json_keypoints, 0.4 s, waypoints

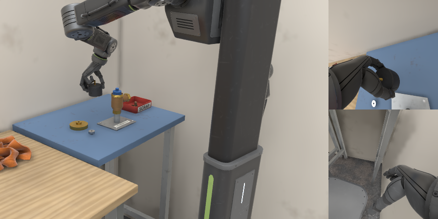R 106 -242 635, -7 36 -93, 98 -15 -13, 81, tips 13 -10 103, 18 89 104, 3 90 105, -11 90 102, -24 88 86. L 531 127 962, -16 -18 -97, -65 -72 24, 54, tips 12 -3 105, 20 -69 106, 6 -70 105, -9 -35 48, -18 -35 43. Base. Camera -701 929 1402, 67 -66 -34, -69 -72 6
{"right": {"points": [114.9, -285.7, 746.3, 56.9, -234.8, 641.5, 155.5, -249.5, 628.0], "thumb": [12.6, -10.4, 103.3], "index": [17.7, 89.0, 104.3], "middle": [3.3, 89.6, 105.3], "ring": [-10.5, 89.9, 102.2], "little": [-23.6, 87.9, 85.7]}, "left": {"points": [549.8, 149.0, 1078.1, 506.9, 100.3, 970.6, 554.6, 153.4, 952.7], "thumb": [12.0, -3.2, 104.7], "index": [20.2, -68.7, 105.5], "middle": [5.6, -70.0, 105.2], "ring": [-8.5, -35.3, 47.5], "little": [-18.2, -34.6, 43.3]}, "base": [0.0, 0.0, 0.000]}

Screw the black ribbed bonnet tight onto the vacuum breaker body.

{"right": {"points": [115.1, -286.2, 746.1, 57.2, -235.2, 641.3, 155.9, -250.0, 627.9]}, "left": {"points": [461.5, 114.7, 1146.7, 444.7, 62.7, 1035.9, 458.8, 118.1, 1023.2], "thumb": [12.9, -18.1, 104.7], "index": [19.0, -58.4, 104.5], "middle": [5.3, -62.5, 103.8], "ring": [-8.8, -34.7, 48.1], "little": [-17.9, -34.7, 43.4]}, "base": [-0.1, 0.0, 0.000]}
